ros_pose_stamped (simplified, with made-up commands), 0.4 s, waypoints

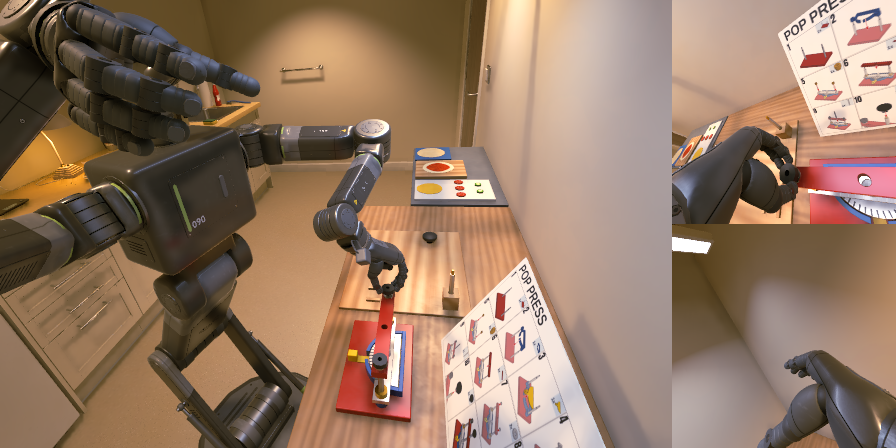R 492 -273 685, 85 35 -39, 45 -88 18, 96, tips 15 -12 123, 21 106 124, 4 106 125, -13 107 122, -28 104 102. L 439 131 164, 0 0 -100, -68 -73 0, 23, tips 15 -26 124, 25 -64 125, 7 -65 125, -10 -43 56, -22 -42 51. Base. Camera 693 -460 716, -47 73 -50, 87 49 -10
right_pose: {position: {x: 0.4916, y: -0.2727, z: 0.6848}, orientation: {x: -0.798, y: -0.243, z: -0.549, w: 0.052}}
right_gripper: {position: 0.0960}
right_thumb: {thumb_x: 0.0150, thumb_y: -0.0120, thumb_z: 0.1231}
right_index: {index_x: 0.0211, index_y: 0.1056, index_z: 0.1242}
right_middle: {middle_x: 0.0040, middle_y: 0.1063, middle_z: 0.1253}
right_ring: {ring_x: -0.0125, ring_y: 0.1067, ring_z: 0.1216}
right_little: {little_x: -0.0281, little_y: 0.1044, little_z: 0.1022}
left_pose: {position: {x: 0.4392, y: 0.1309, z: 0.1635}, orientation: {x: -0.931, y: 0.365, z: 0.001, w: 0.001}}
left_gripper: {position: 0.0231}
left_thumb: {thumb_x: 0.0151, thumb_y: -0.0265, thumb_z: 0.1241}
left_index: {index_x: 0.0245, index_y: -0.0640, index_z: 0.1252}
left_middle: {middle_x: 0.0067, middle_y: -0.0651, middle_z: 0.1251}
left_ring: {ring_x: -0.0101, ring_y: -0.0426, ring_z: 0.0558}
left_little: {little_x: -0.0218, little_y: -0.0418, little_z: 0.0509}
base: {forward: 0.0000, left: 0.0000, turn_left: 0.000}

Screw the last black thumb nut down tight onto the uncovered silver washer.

right_pose: {position: {x: 0.4915, y: -0.2728, z: 0.6849}, orientation: {x: -0.798, y: -0.243, z: -0.549, w: 0.052}}
left_pose: {position: {x: 0.4380, y: 0.1321, z: 0.1626}, orientation: {x: -0.931, y: 0.365, z: 0.001, w: 0.001}}
left_gripper: {position: 0.0082}
left_thumb: {thumb_x: 0.0159, thumb_y: -0.0395, thumb_z: 0.1211}
left_index: {index_x: 0.0231, index_y: -0.0564, index_z: 0.1231}
left_middle: {middle_x: 0.0064, middle_y: -0.0592, middle_z: 0.1231}
left_ring: {ring_x: -0.0102, ring_y: -0.0427, ring_z: 0.0556}
left_little: {little_x: -0.0211, little_y: -0.0409, little_z: 0.0517}
base: {forward: 0.0000, left: -0.0001, turn_left: 0.000}
